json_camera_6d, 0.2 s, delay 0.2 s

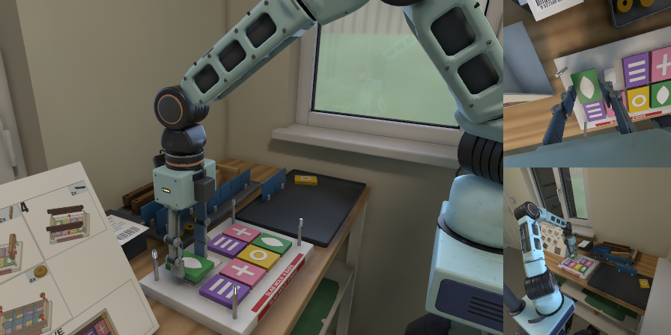R -115 165 651, -2 94 35, 51 -29 81, 53. Base. Camera 1237, 2 -94 -35
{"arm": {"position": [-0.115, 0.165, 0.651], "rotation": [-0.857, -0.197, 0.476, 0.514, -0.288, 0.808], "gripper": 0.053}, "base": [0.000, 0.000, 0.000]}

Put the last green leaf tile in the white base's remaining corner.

{"arm": {"position": [-0.115, 0.169, 0.653], "rotation": [-0.858, -0.200, 0.474, 0.513, -0.283, 0.810], "gripper": 0.047}, "base": [0.000, 0.000, 0.000]}
